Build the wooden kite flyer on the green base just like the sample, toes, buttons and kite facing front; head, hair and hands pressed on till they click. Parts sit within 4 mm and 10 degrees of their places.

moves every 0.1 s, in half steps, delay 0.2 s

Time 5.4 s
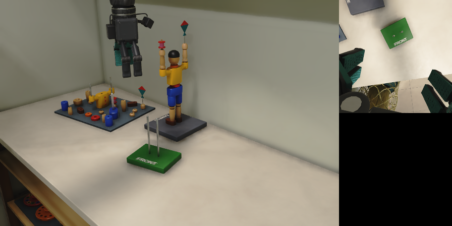C523 R468571495500600500528500404112e402446420

hold
B499500503
B496500512
B492500524
R497498503 B488500535
B484499546
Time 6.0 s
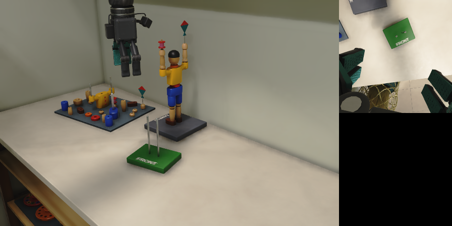C523 R466572498500600500530500405112e402446421

B480499555
R497500503 B478499562
B476499569
B474498573
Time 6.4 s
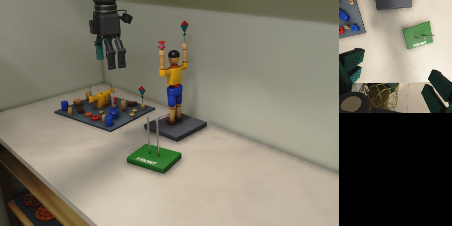C523 R450571518500600500544500410112e399446431

B473498576
B473498575
B474498573
B475498570
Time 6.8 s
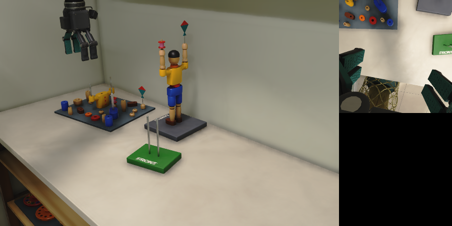C523 R420571543500600500563500423112e391446446

B477498565
B479499558
B482499549
B486499541
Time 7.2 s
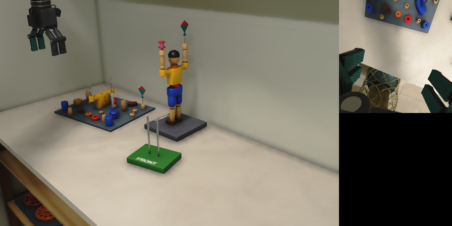C523 R389571559500600500578500438112e380446459

R502500499 B490499530
B494499518
R504500499
hold
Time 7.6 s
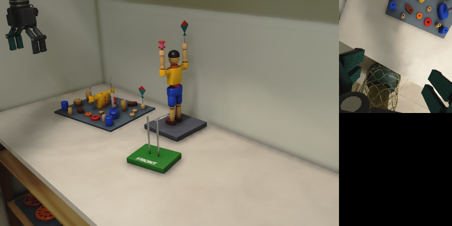C523 R371571565501600500585500447112e373446465

hold
R500500500
hold
hold
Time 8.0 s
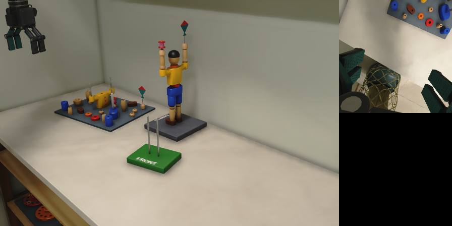C523 R371571565500600500585500447112e372446465

B500500500
R503492503
R512488508500496500495
R526502518498492501500
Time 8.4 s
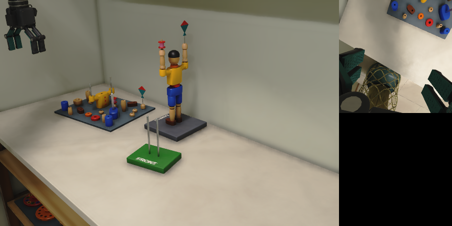C523 R371571565500600500585500447112e372446465

R542524531498490501490
R560540546496486501500
R574548554496482501493
R581554557496480501500
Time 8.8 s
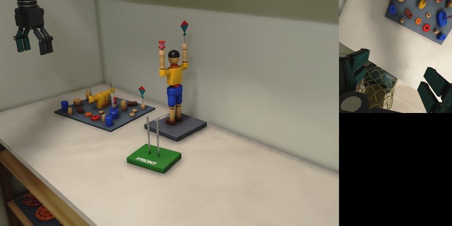C523 R378573570500600499588500453100e377449469

R585554560496478501493
R585554562496478501500e569572558
R583556563498480501493
R585556560498480501500
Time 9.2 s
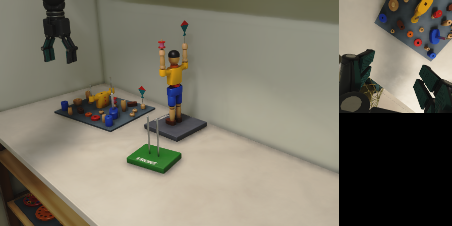C523 R397585583498600495595500468086e391462482

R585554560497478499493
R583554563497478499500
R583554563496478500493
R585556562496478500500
